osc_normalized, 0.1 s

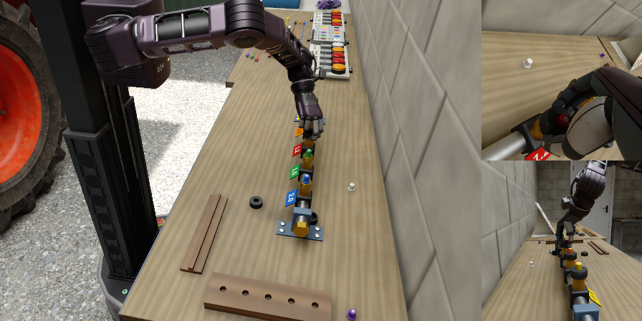R 547 -33 952, -1 0 -100, 47 -88 0, 28, tips 13 18 104, 20 59 105, 6 58 105, -8 33 50, -18 34 45. Base. Camera 512 -911 1495, -15 79 -60, 98 19 0

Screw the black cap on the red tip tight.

[-0.001, 0.004, 0.000, 0.009, 0.001, 0.013, 0.65, 0.000, -0.027, 0.006, 0.000, 0.017, 0.006, 0.000, 0.023, 0.006, 0.001, -0.001, 0.009, -0.002, -0.001, 0.009, 0.000, 0.000, 0.000]
